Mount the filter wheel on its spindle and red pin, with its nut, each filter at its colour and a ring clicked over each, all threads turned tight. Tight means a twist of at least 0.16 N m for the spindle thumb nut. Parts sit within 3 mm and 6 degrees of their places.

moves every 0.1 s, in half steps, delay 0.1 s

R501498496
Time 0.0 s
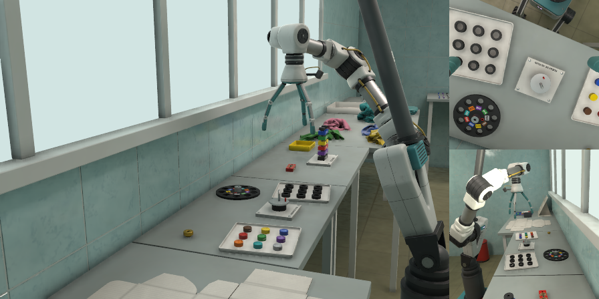C512 R556561643500600500449500414175t500404700i583548700m417548700e617512704

R500502496t500506500i495497500m505497500
R497508492t500512500i490494500m510494500
R495510492t500512500i490494500m510494500
Rt500511500i491495500m509495500
R500502496t500511500i490495500m510495500
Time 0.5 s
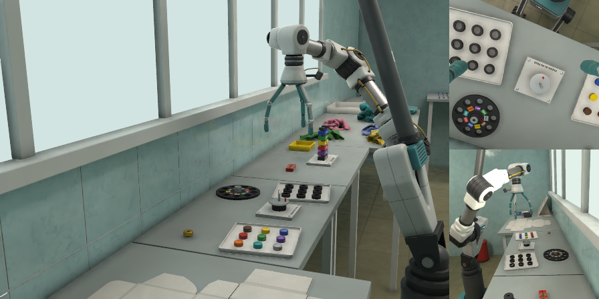C512 R556562643500600500449500414161t500413700i575543700m425543700e616513704

Rt500511500i491495500m509495500
Rt500511500i491495500m509495500
Rt500511500i491494500m509494500
Rt500504500i498499500m502499500
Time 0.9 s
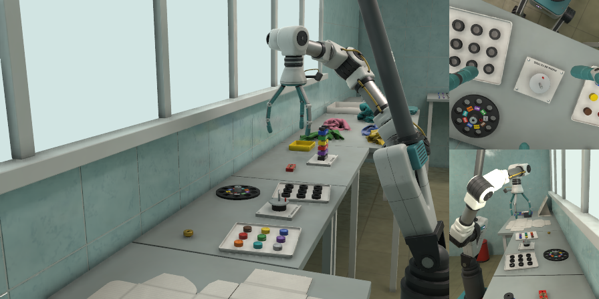C512 R556563642500600500449500414130t500430700i562536700m438536700e616513704

Rt500511500i486492500m514492500
R500496494t500502500i498499500m502499500
Rt500502500i497498500m503498500
hold
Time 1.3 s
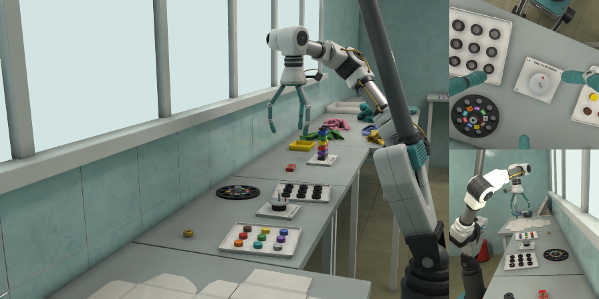C512 R555563642500600500449500414108t500440700i552530700m448530700e616513704

hold
hold
B499501500
B496508500
B491520500
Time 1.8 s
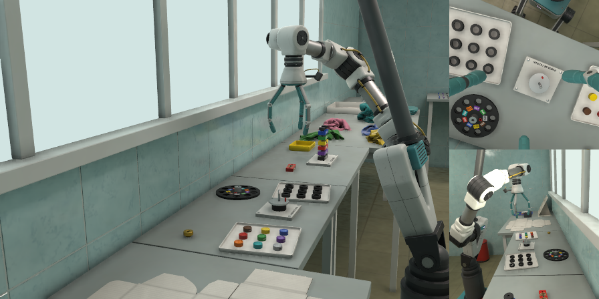C512 R555563642500600500449500414110t500439700i553531700m447531700e616513703

B484533500
B478545500
B474553500
B472557500
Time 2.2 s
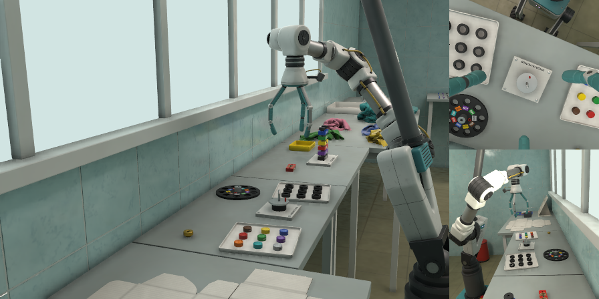C512 R555563630500600499449499414110t500439700i553531700m447531700e614512689

B472556501
B474552501
B478544500
B482534500
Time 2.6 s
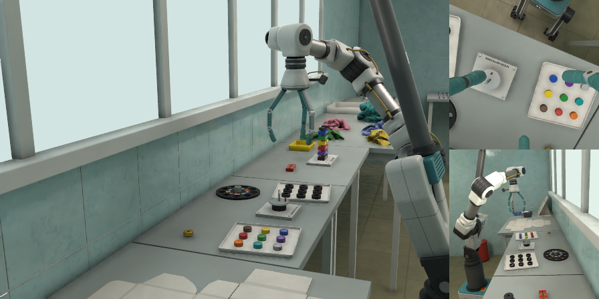C512 R551562602500600500449500414110t500439700i553531700m447531700e612512663

B488523500
hold
hold
hold
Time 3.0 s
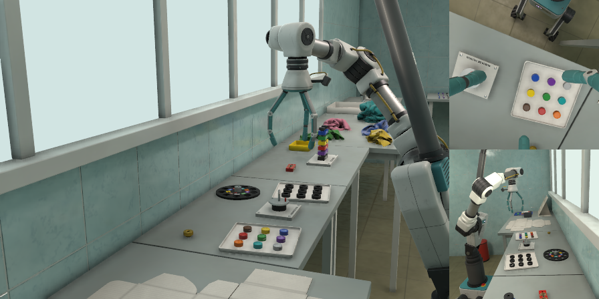C512 R551562590500600500449500414110t500439700i553531700m447531700e612513653

hold
hold
hold
hold
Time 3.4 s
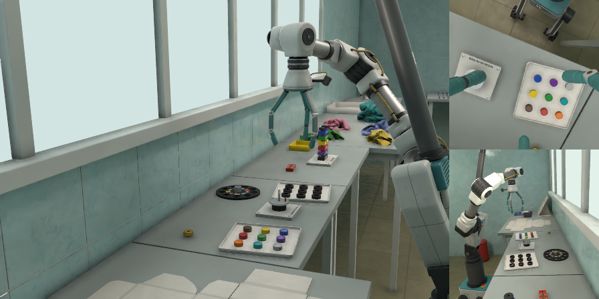C512 R552562592500600500449500414110t500439700i553531700m447531700e612513654

hold
hold
hold
hold
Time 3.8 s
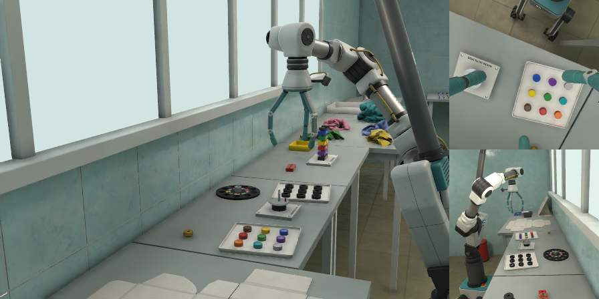C512 R551563591500600500449500414110t500439700i553531700m447531700e612513653

R500500500
R496504511500494500500
R485512533499484502500
R474524561499472502500
R466538588499462504500
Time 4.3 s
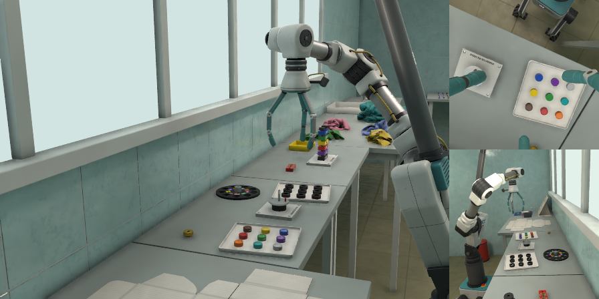C512 R550563594500600500452500412110t500439700i553531700m447531700e612514654

R462554610499454502500
R462566625499448502500
R468574631502446501500e507586576
R476576628502450501500e513586572
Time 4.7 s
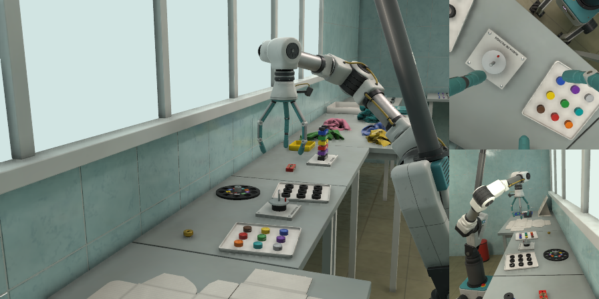C512 R543573614499600498479498402110t500439700i553531700m447531700e612524665

R483574616504456500500e513580561
R490564593504464500500
R494546564504474500500
R500524534503484499500
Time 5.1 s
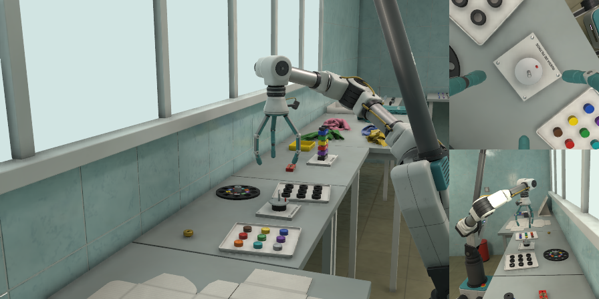C512 R540586634500600499505499400110t500439700i553531700m447531700e615537676

R501508513
hold
hold
hold
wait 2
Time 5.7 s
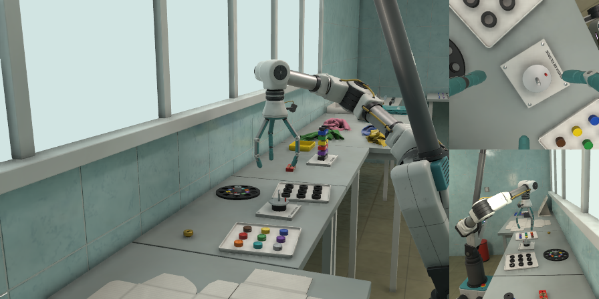C512 R540588637500600500510500400110t500439700i553531700m447531700e615540678

R500498496
hold
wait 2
R494502510t500502500i499499500m501499500
R482508529502498501500t500508500i494496500m506496500
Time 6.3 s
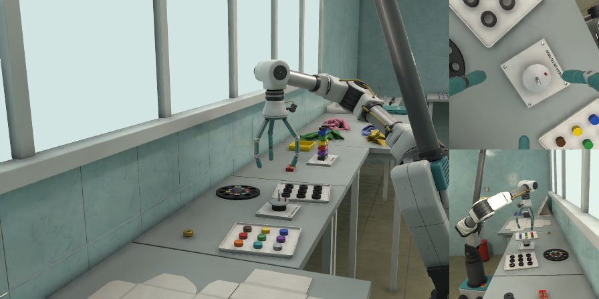C512 R540589637500600500510500400110t500439700i553531700m447531700e615540678

R464518559502492501500t500511500i490495500m510495500
R450530584501484503500t500511500i490495500m510495500
R440538599503476503500t500512500i490494500m510494500
R437544606504470506500t500512500i490494500m510494500
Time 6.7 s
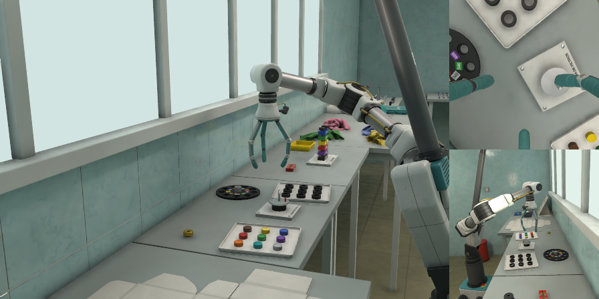C512 R534592648500600500515500401086t500451700i543525700m457525700e614543679

R436548608504466506500t500512500i490494500m510494500
R437552606506464507500t500512500i489494500m511494500
R438556605506466507500t500512500i489494500m511494500
R439558601506468507500t500506500i495497500m505497500
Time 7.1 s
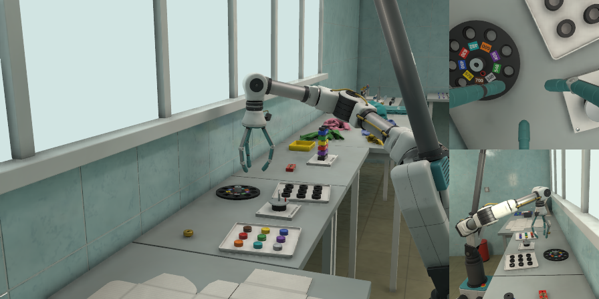C512 R522601667497600501535502406055t500468700i530517700m470517700e611549680

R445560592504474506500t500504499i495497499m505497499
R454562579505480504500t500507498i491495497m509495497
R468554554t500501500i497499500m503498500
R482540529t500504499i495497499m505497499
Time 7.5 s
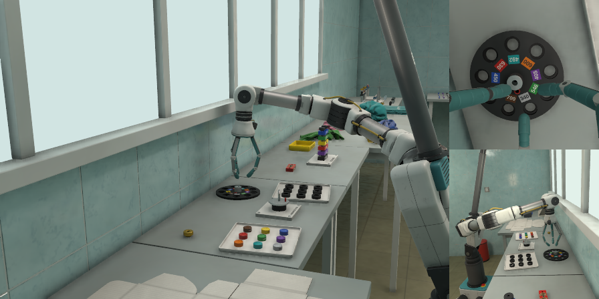C512 R514611682494600502547504412039t500475699i523513699m477513699e606556680

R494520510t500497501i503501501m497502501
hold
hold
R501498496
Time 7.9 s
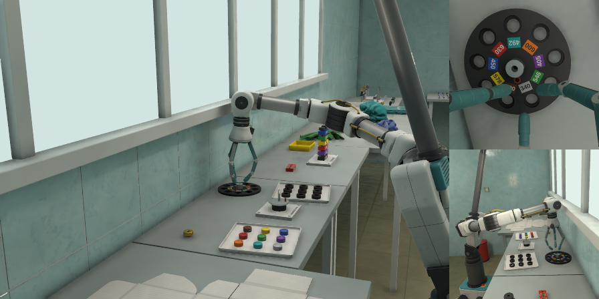C512 R511616686494600503549506413038t500474699i522512699m478513699e604558680

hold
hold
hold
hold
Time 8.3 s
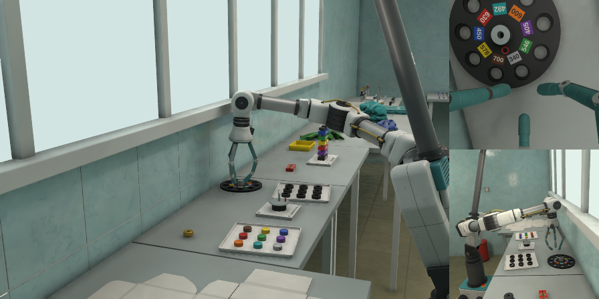C512 R511616686493600503549506413040t500474700i523513699m477513699e605558680

R503496510500492500500
R505494526500482500500
R508490550503464499500
R509488564503450497500
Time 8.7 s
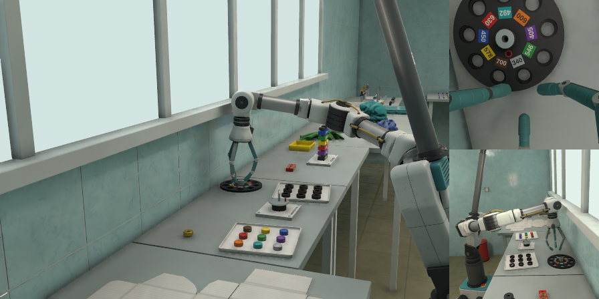C512 R511616689493600503554506416040t500474700i523513699m477513699e605558680

R511494556503456497500
R507504537503472499500
hold
R502502505
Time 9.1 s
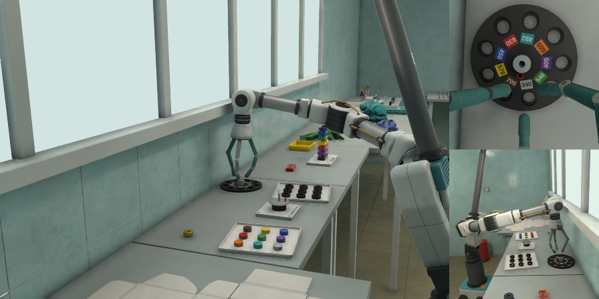C512 R513616697494600502571506430040t500474700i523513699m477513699e604559680

hold
hold
R503498508500496500500
R505496519502488501500
R509492538502476501500
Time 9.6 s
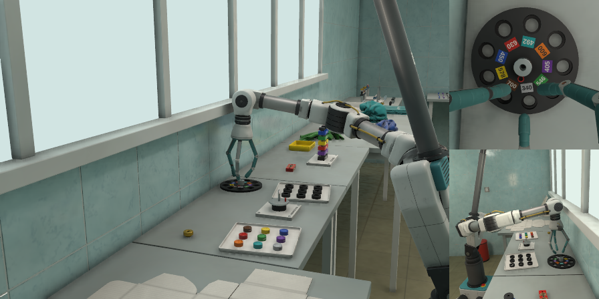C512 R513616699494600503573506432040t500474700i523513699m477513699e605559680

R509490549504466501500
R509494542504470501500
R506502528
hold
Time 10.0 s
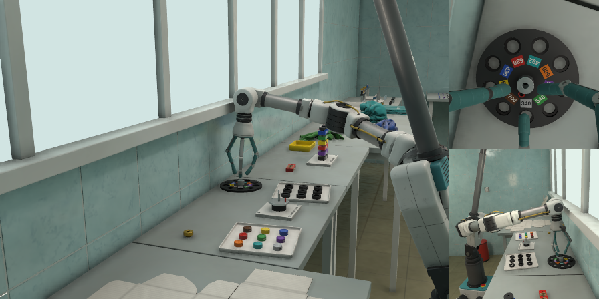C512 R514616706493600503583508444040t500474700i523513699m477513699e605560680

hold
R501498498
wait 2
R500514496
R500528496
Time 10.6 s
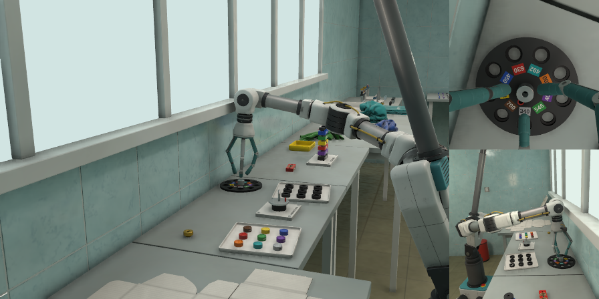C512 R514616708493600503584508447040t500474700i523513699m477513699e605560681

R499538497
R499536497e496516500
R500526496
R500520496
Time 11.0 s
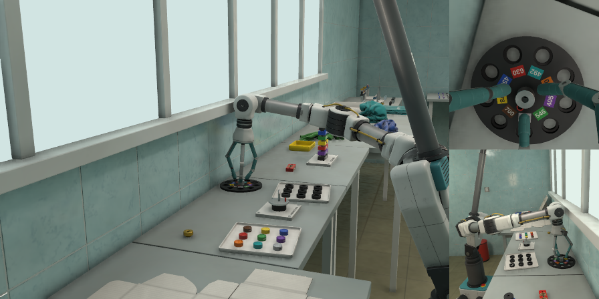C512 R514622708493600503584508447040t500474700i523513699m477513699e605563681

R501514496
R501512498
hold
R501504496500498500500i500501501
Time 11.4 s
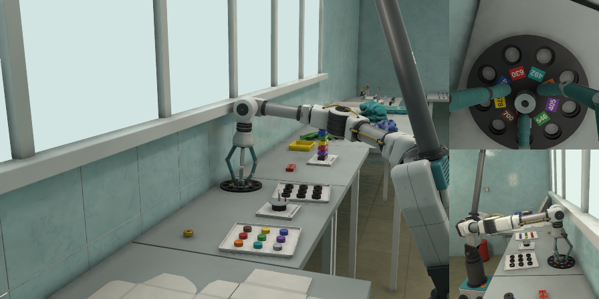C512 R514625708493600503584508446040t500474700i523513699m477513699e606563682

Rm500500501
hold
hold
R501498498
R501492496t500503500i498500501m502499500
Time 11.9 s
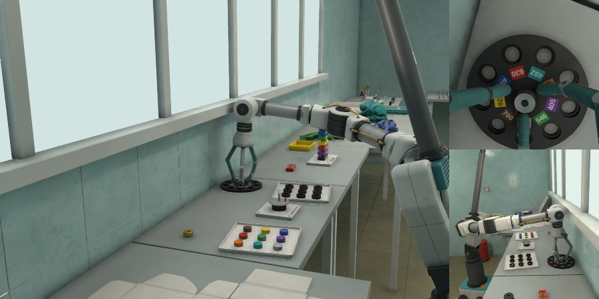C512 R514625708493600503585508447039t500474700i523512699m477513699e605563682

Rt500505500i496499501m505498500
R501492496t500505500i496498500
Rt500505500i495497500m505498500
Rt500505500i495497500m504497500
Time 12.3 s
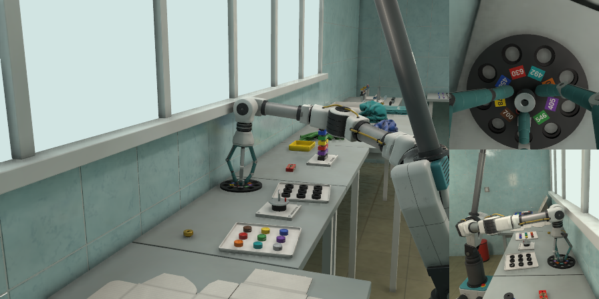C512 R514625708493600503585508447031t500478700i520511700m481511699e605563682

Rt500505500i495497500m504497500
Rt500505500i495497500m504497500
Rt500505500i499500500m500500499
Rt500504498i493496497m506496497
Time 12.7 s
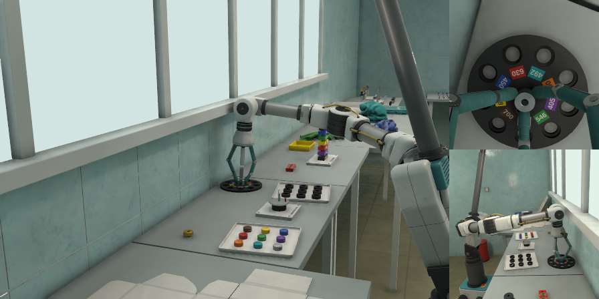C512 R514624708493600503585508447022t500484700i516509700m484509700e606563682

Rt500510496i485491494m515491494
Rt500516494i477486490m524486491
Rt500517494i477487490m524487491
Ri477488490
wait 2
R506484485
R512472470
R524454439500490500500
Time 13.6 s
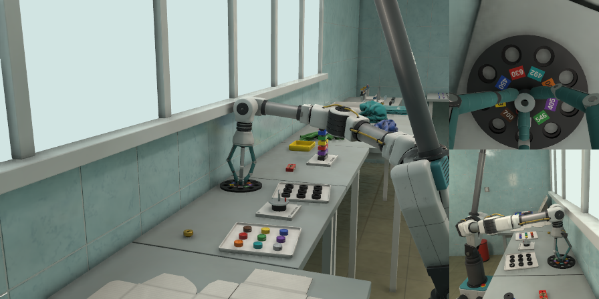C512 R514624708493600503585508447019t500486699i514507699m485508699e606563682

R535444411501476498500
R544440388501454498500i476489490m523486490
R545444378501432496500
R546448376500414496500
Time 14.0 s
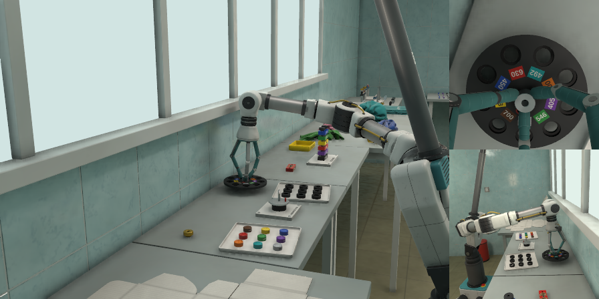C512 R519616695493600503590508458019t500486699i514508699m485509699e612559684

R546450376500404496500
R547450374498400495500
R547452374497398497500e509484499
R547456374497398497500
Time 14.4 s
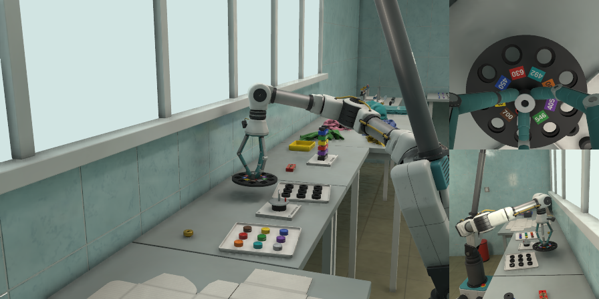C512 R526608674494600500599506510019t500486699i514508699m485508699e617556685

R548460373498400499500
R550464371498404499500
R549470373497414501500
R545482378498432499500
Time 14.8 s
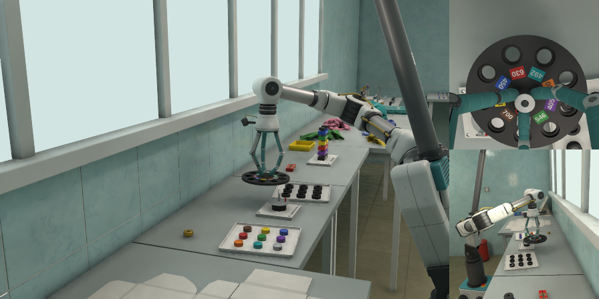C512 R535602652496600497576505565019t500486699i514508699m485508699e618553685

R540494391498454499500i477489490m524488490
R529508419498476499500
R520516450498490499500
R511514478
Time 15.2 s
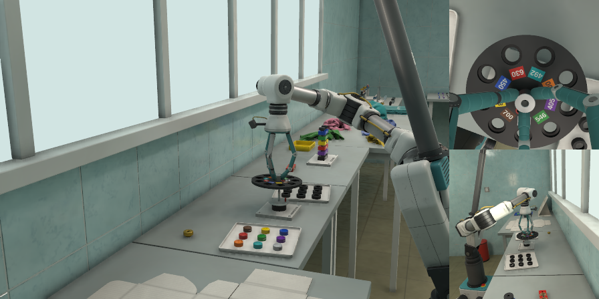C512 R542600633497600495551506586019t500486698i514508699m485509699e615553683

hold
hold
hold
R499500497501500498500
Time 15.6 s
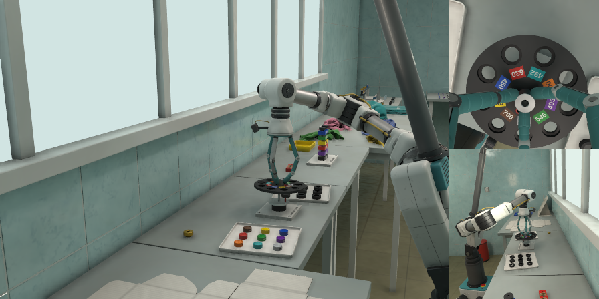C512 R543602631497600494550506586019t500486698i514508699m485509699e615554684

R499504497501500496500
R499508497t500515495i476490490
R499508497501500496500
R501508496e500500500
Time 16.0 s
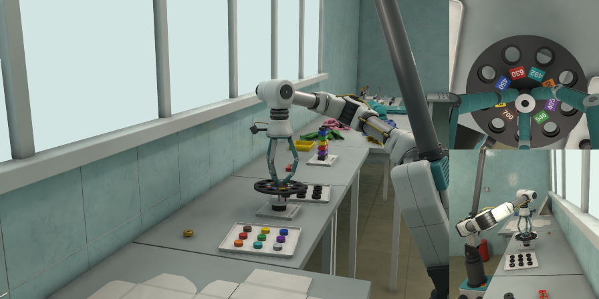C512 R543604631499600495550505586019t500486699i514508699m485509699e614554683

R501508496
R501510496
R501510498
hold
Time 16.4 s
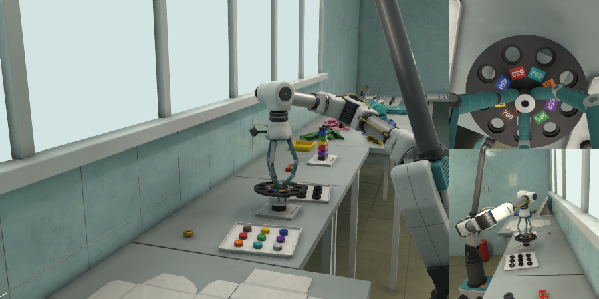C512 R543605631500600495550505587019t500486698i513509699m485509699e614554683

hold
hold
hold
R503506499
R503516499
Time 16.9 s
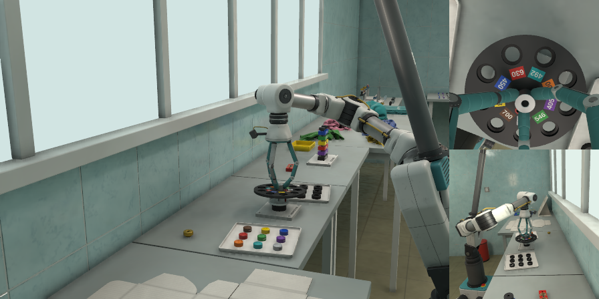C512 R543607631500600495550505587019t500486698i513508699m485509699e614555683

R503524499
R503526499
R503524499
R503522499
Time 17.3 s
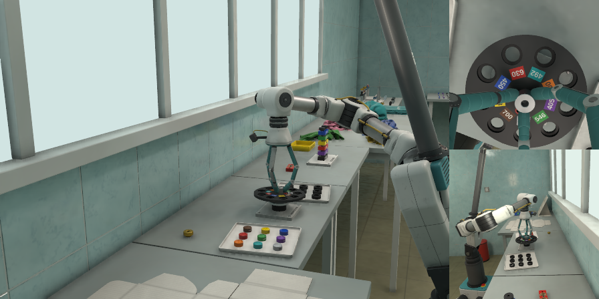C512 R543610630500600495550505587019t500486699i513508699m485509699e614556684

R503516499
R503512499t499515495m525489490
R503506499
R503504499
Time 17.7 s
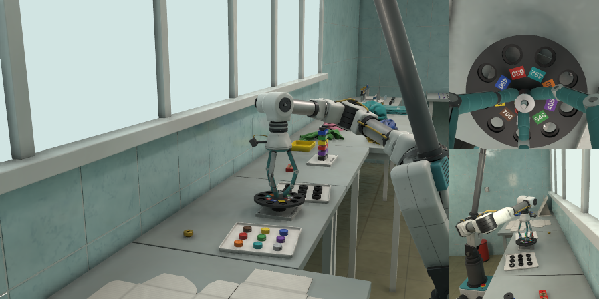C512 R543614630500600495550505587019t500486699i513508699m485508699e614558685

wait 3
Rt500508498i488495496m513494496
Rt500499500i500500501m500500501
Ri501501500m499501500
R503500499t500499500i501501500m499501500
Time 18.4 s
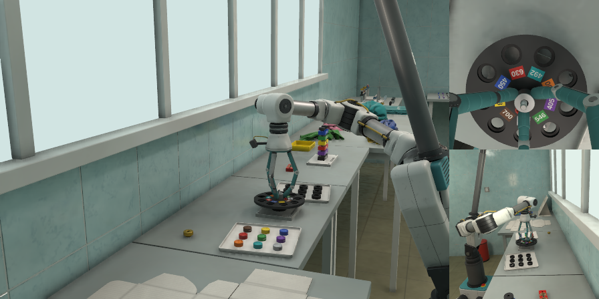C512 R543614631500600495550504587022t500484699i515508700m484509700e614558685

Rt500499499i501502499m499501499
Rt500498500i502502500m498501500
Rt500492500i507504500m493504500
Rt500490500m495503500
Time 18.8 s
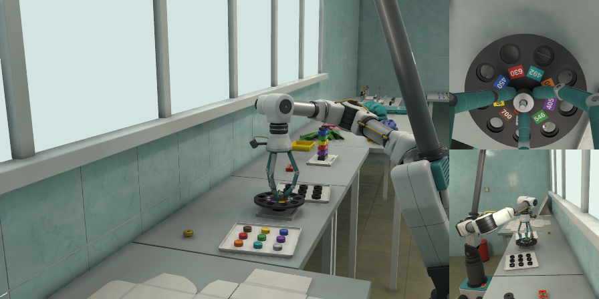C512 R543615631500600495550504586027t500481699i517510699m482510699e614559685

Rt500493500
Rt500498500
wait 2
R498482495
R489468489
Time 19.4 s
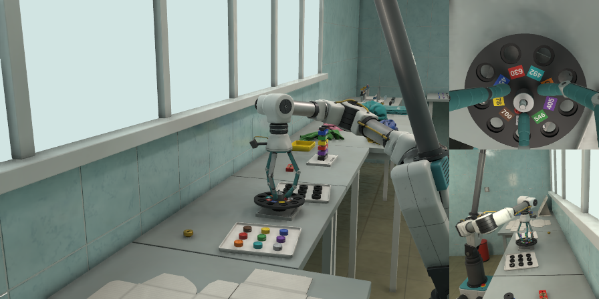C512 R543615631500600495550504587040t500473699i522513700m478513699e614559685

R465452474501496503500
R442448456501490503500
R417456438503478503500
R404468428504468506500e410474435
